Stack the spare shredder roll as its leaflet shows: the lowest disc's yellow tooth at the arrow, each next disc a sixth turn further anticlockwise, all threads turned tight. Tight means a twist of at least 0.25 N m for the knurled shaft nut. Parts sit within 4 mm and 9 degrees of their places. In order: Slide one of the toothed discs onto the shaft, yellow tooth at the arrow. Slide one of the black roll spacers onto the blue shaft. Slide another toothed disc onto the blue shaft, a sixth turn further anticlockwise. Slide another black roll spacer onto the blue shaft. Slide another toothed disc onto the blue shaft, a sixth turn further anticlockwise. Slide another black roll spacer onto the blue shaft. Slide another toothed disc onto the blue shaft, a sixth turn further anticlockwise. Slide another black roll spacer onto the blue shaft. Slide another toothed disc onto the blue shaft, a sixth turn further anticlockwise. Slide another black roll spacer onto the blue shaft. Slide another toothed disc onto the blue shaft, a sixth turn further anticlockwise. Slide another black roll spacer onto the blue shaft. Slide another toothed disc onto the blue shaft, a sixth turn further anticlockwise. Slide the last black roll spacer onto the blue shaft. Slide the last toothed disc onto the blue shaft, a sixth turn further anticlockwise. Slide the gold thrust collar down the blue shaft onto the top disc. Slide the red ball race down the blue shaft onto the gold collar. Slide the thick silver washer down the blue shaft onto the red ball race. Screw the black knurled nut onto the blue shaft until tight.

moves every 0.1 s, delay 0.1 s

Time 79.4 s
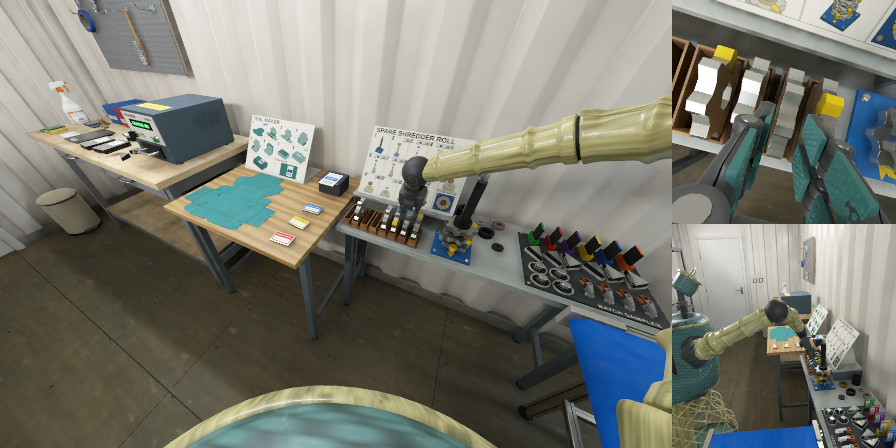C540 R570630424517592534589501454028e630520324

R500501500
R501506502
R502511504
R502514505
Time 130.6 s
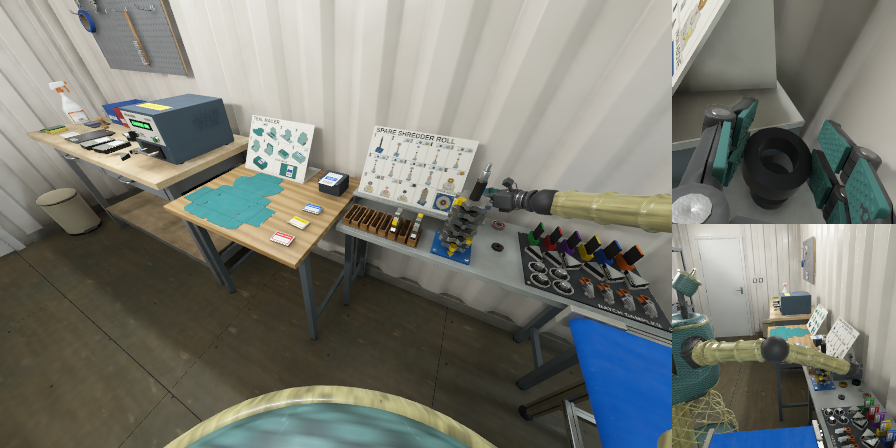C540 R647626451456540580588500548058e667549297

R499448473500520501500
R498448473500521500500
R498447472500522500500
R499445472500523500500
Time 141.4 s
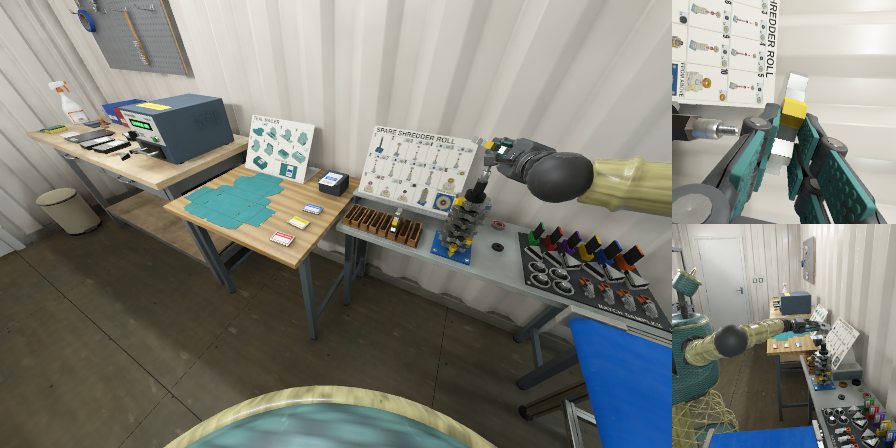C540 R611559399514514598527404510018e676526252

R514519496511487483500e521560478
R509517498509490486500e515548484
R506512499507493490500e509534489
R502505499505496495500e503517496
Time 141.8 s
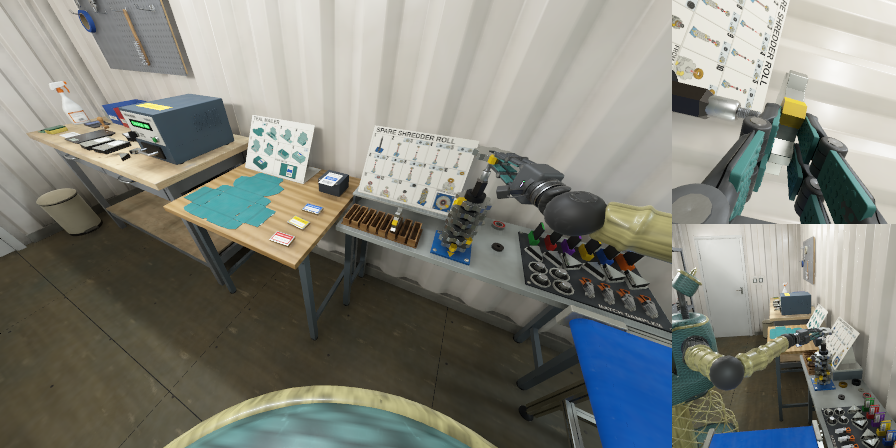C540 R617568398496499600504400499018e685550242

Re502507497
hold
hold
R499506499
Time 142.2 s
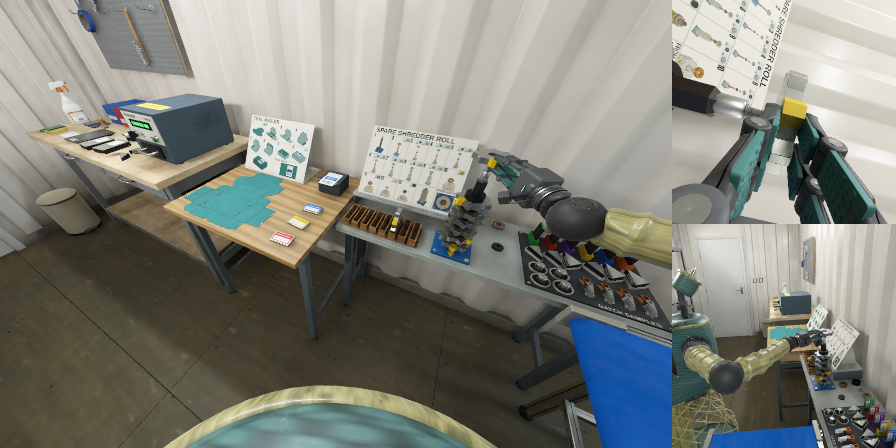C540 R617569398494498600501400498018e686553241

R500517498503499500500
R499526499504499500500
R499528499504499500500
R499523499503499499500
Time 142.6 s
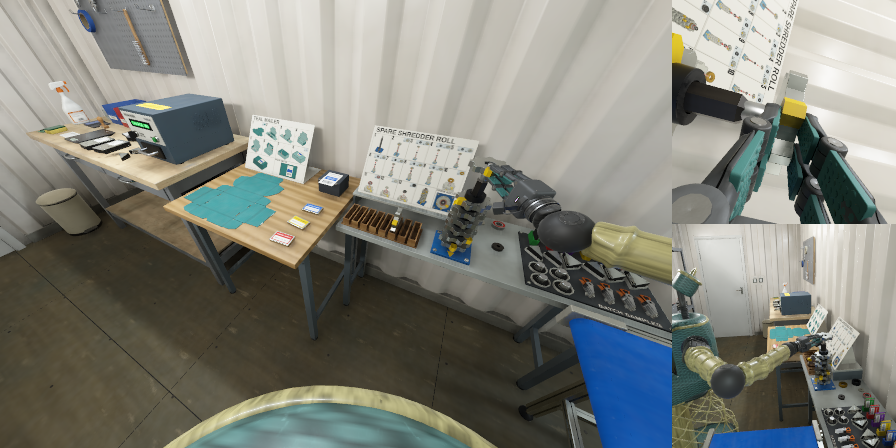C540 R617578398493495600501400495018e686557242

R499517499
R499512499502500500500
R499512499
R499515499
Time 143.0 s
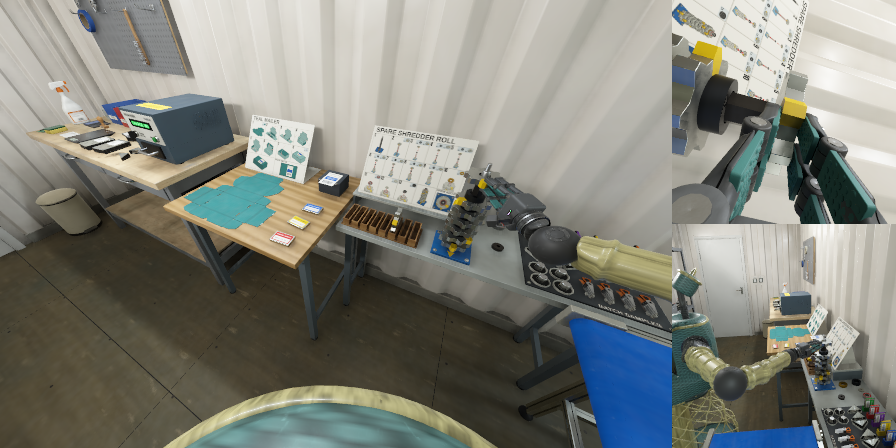C540 R617586398492494600501400494018e687560244

R499518500
R499516500501500500500
R499513499500500500500
R499509499499500500500
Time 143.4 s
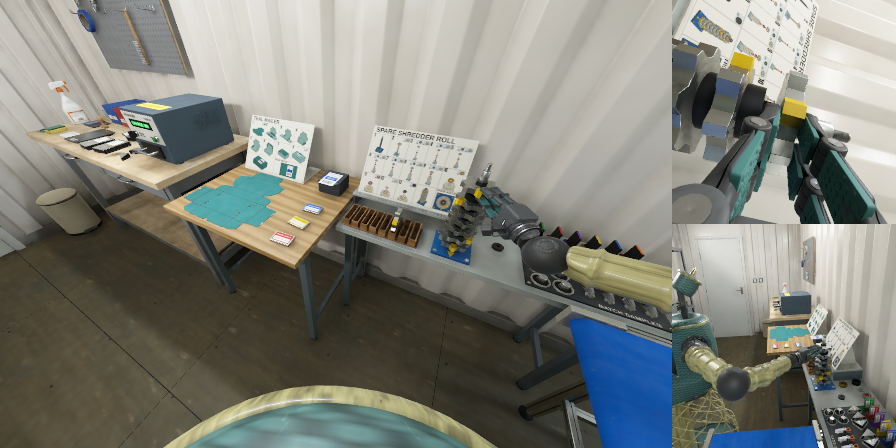C540 R617595398492496600501400496018e687561246

R499506499498500500500
R499501500499500500500
R499501499499500500510
R499501499499500500508
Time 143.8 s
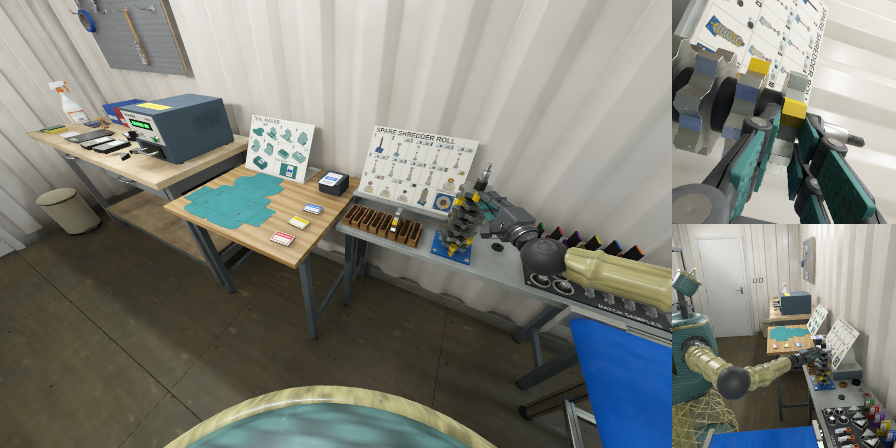C540 R618597398492499600501400499019e687560247

hold
R499501499
hold
hold
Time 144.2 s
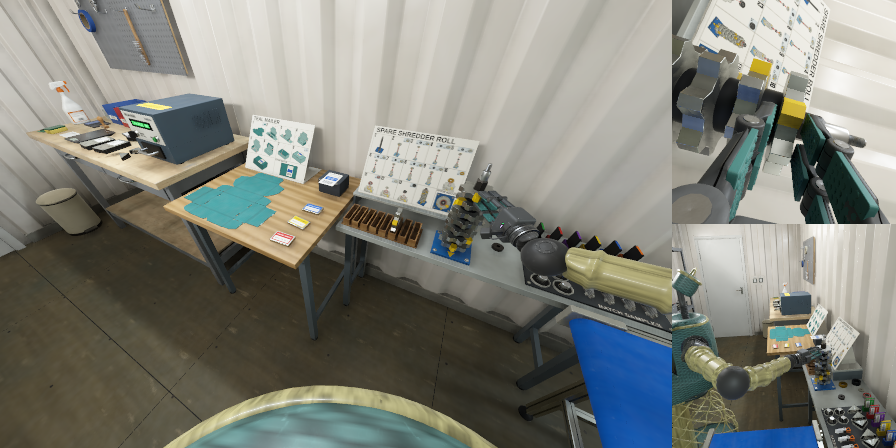C540 R618598398492500600501400500026e687560246

hold
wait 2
R500499489
R502500478500500500503
R506501471499500501500
